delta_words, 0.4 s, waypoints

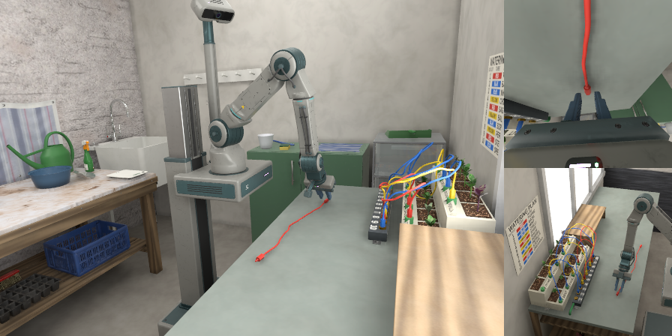R 276 440 1279, 34 77 54, -84 -1 54, 24. Base. Camera 472, -1 23 97, 100 6 0

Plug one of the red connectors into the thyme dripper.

R right 3 down 14 away 4 tipaway 0 B500500500
